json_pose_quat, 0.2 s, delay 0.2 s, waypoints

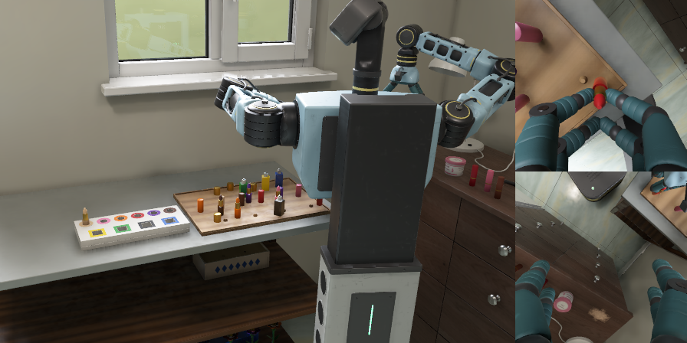R 422 -241 1121, 0 0 -100, 57 82 0, 112, tips 19 -66 131, 19 66 131, -19 66 131, -19 -66 131. L 386 7 849, 0 0 -100, -46 -89 0, 8, tips 19 11 130, 19 -14 131, -19 -6 128, -19 4 128. Base. Camera -1201 407 1552, 92 -12 -36, -11 -99 3
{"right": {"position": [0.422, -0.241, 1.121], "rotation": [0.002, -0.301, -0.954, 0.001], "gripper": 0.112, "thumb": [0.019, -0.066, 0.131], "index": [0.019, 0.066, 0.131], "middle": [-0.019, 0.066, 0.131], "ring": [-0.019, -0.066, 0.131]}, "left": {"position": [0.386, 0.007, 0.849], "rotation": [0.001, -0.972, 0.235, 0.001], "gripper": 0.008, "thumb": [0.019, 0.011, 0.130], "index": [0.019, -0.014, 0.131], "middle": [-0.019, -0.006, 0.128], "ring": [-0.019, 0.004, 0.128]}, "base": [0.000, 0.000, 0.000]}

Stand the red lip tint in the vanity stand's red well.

{"right": {"rotation": [0.001, -0.299, -0.954, 0.001]}, "left": {"position": [0.382, 0.048, 0.929], "gripper": 0.000, "thumb": [0.019, -0.007, 0.122], "index": [0.019, 0.015, 0.115], "middle": [-0.019, 0.013, 0.117], "ring": [-0.019, -0.015, 0.116]}}
